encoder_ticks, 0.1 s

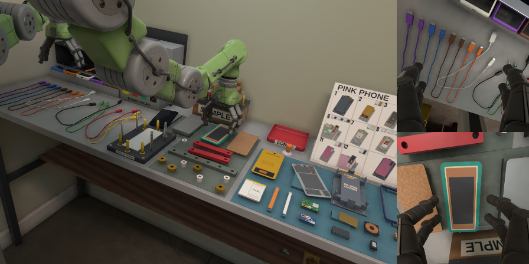R joints -2 39 13 50 134 128 45, 648 -175 48, 0 0 -100, -3 100 1, 78, tips 18 -47 147, 18 47 147, -18 47 147, -18 -47 147. L joints 34 10 77 22 127 139 -148, 496 480 146, 0 0 -100, 50 -87 0, 126, tips 18 74 147, 18 -74 147, -18 -74 147, -18 74 147. Torso joints 732. Base. Camera -201 -565 498, 77 43 -46, 54 -84 11
2024,2492,2197,2619,3578,3507,2556,78,18,-47,147,18,47,147,-18,47,147,-18,-47,147,2438,2161,2918,2299,3490,3630,367,126,18,74,147,18,-74,147,-18,-74,147,-18,74,147,732,0,0,2048

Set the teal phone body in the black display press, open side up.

2023,2497,2191,2616,3584,3497,2564,78,18,-46,146,18,47,147,-18,47,147,-18,-47,147,2438,2161,2919,2299,3490,3631,367,126,18,74,147,18,-74,147,-18,-74,147,-18,74,147,732,0,0,2048
